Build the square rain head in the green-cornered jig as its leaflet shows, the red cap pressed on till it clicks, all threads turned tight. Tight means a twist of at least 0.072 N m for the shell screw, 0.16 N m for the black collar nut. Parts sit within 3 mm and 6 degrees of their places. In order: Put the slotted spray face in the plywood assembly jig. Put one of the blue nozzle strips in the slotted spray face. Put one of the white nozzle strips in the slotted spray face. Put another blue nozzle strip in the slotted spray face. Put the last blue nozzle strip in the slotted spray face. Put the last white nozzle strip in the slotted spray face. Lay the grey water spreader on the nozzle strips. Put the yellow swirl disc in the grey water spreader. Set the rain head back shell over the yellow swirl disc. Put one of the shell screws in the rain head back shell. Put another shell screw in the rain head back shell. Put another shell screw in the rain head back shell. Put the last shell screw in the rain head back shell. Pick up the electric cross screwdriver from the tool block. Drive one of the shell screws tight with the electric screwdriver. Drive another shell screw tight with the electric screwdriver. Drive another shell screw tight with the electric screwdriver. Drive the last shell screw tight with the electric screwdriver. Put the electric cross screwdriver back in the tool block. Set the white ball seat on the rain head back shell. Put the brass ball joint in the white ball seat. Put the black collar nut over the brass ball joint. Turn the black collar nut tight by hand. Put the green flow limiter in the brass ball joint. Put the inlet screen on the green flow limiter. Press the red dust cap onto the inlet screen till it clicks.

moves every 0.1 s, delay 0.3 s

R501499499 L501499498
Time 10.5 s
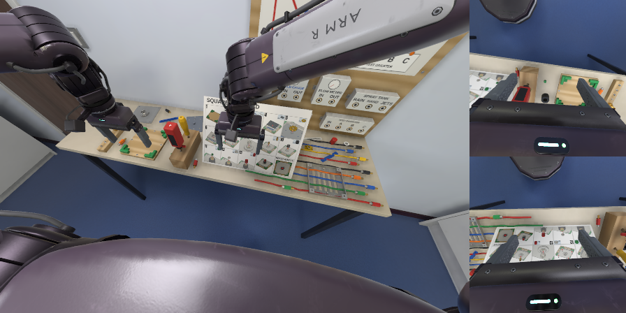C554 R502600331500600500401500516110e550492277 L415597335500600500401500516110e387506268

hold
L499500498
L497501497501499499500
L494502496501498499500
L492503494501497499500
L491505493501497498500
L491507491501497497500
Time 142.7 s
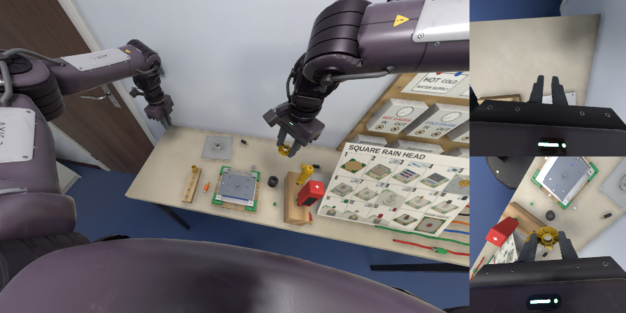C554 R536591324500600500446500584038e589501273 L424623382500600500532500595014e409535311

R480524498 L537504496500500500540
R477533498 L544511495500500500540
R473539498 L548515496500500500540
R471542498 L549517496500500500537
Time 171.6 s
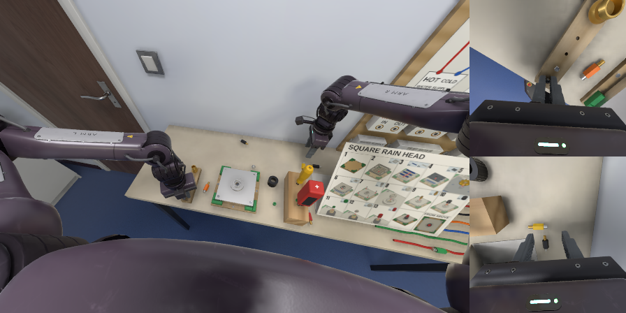C554 R578636357500600500521500598050e596536290 L450651311500600500594500534008e386548293

L536490530
L540493533
L543495532e544496531
L545495528e548495528
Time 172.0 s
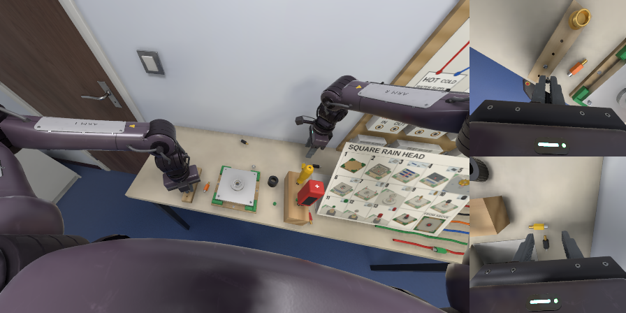C554 R579636357500600500521500598050e596537290 L458644318500600500594500534008e395545303

L547494523
L549494517
L551495510
L551495505e550499512
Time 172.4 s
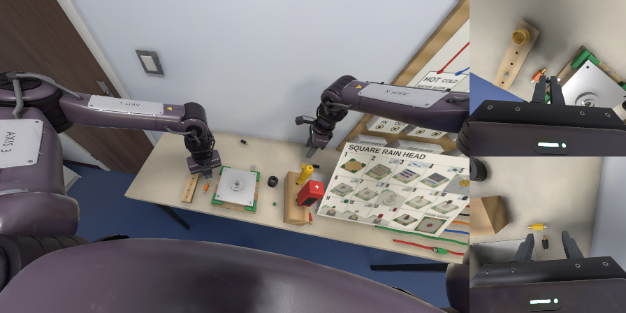C554 R578636356500600500521500598050e596536289 L477641332500600500594500534008e414543314

L549495501e549493508
L545495498e547492504
L539497496
L533500497
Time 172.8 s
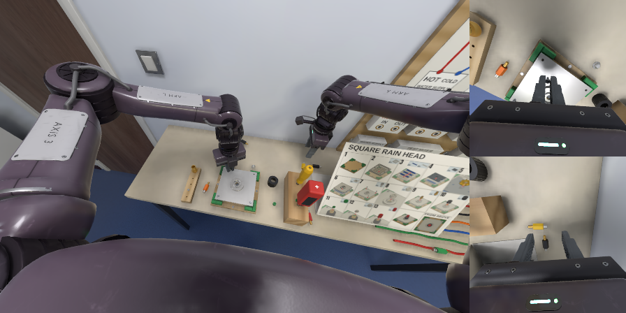C554 R578636356500600500521500598050e596536289 L499639336500600500594500534008e435541320

L525504498
L517510498
L508513499
L501513499
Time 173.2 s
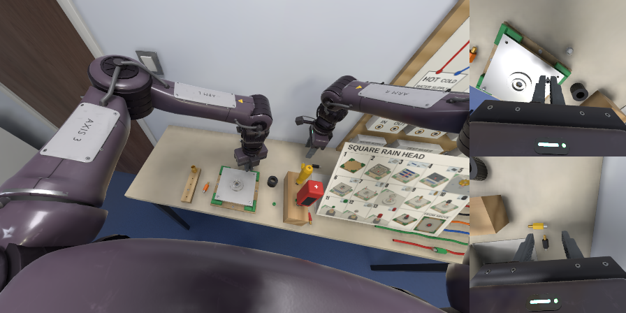C554 R578636356500600500521500598050e596536289 L516639336500600500594500534008e450542320

L498508499
hold
hold
hold
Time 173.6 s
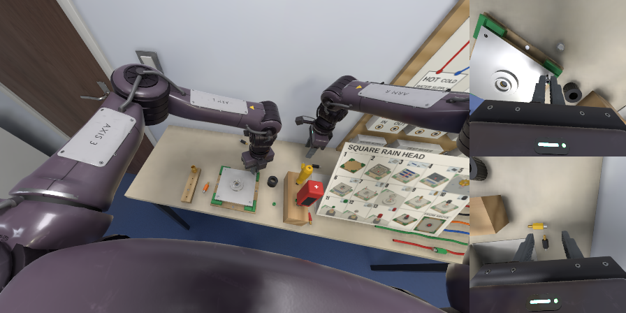C554 R578636356500600500521500598050e596536289 L519645335500600500594500534008e453545320

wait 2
L498499499
hold
L498499499
hold
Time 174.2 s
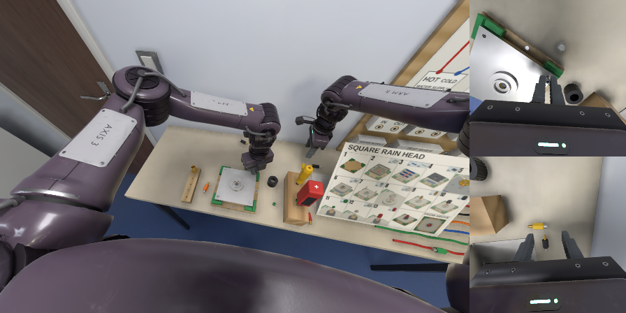C554 R578636356500600500521500598050e596536289 L519645335500600500594500534008e453545320

hold
L499500498
L500502498
L500503498
hold
L499502499
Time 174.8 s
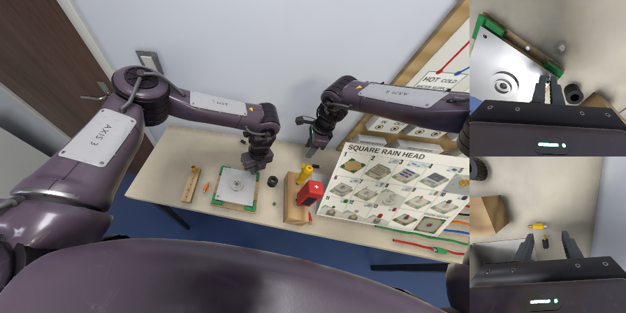C554 R578636356500600500521500598050e596536289 L519645335500600500594500534008e453546320

L499502499
L499502499
L499502499
L498503499
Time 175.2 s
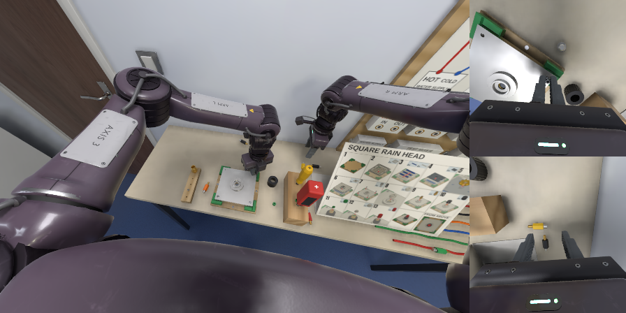C554 R578636356500600500521500598050e596536289 L519646335500600500594500534008e453546320

L498502499
hold
L499500499
hold
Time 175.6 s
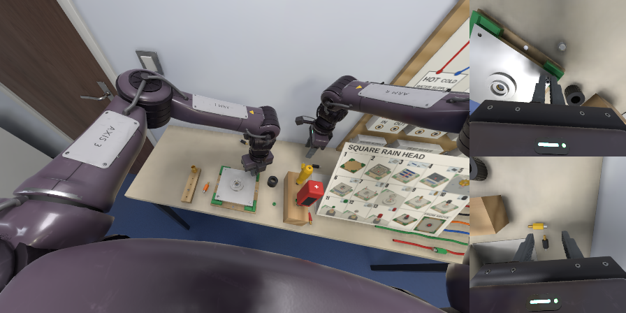C554 R578636356500600500521500598050e596536289 L519648335500600500594500534008e453547320

hold
hold
L498499499500500500510
hold
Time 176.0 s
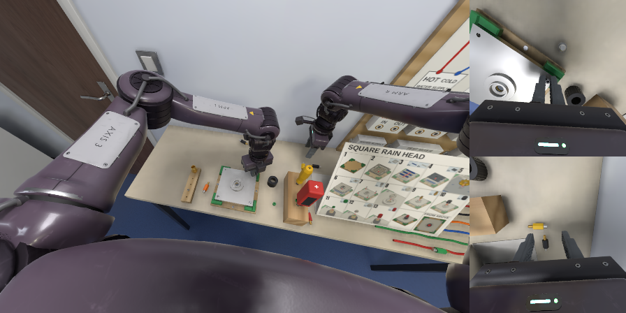C554 R578636356500600500521500598050e596536289 L519648335500600500594500534008e453547320

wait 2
L499499499
hold
L499497499
L498487499
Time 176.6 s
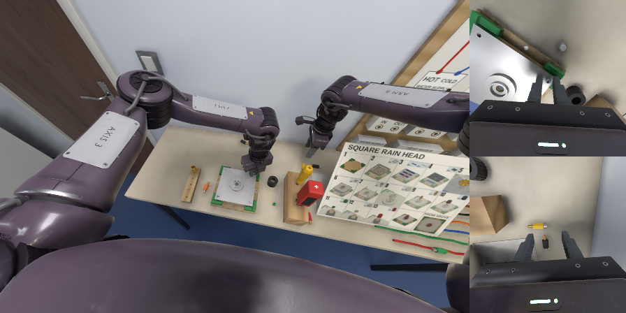C554 R578636356500600500521500598050e596536289 L519648335500600500594500534018e453547320

L494478498
L479480494
L463488490
L453494488e457492499
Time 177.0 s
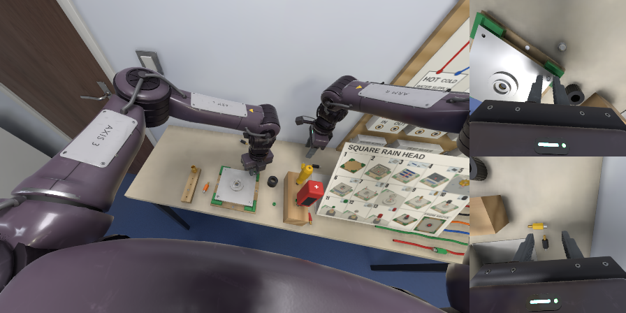C554 R578636356500600500521500598050e596536289 L518643335500600500594500534018e451545320

L450496487e455493496
L450498487e455496493
L451499487e456498490
L450500487e454497486
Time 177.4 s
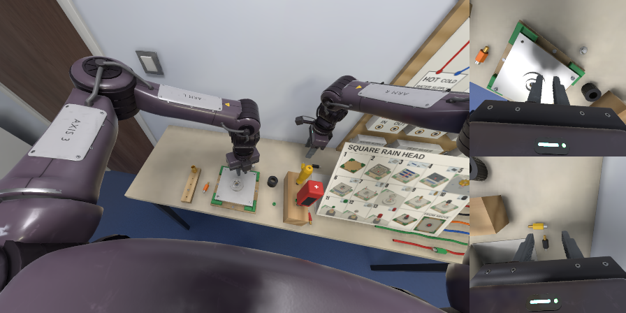C554 R578636356500600500521500598050e596536289 L500640330500600500594500534018e433541319

L450500487
L451500487
L451500487
L453501488
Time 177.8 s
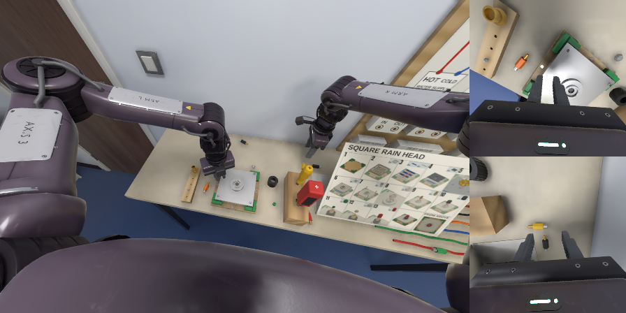C554 R578636356500600500521500598050e596536289 L478639325500600500594500534018e412539313

L457502489
L463505490
L471508492e479503480
L484513495
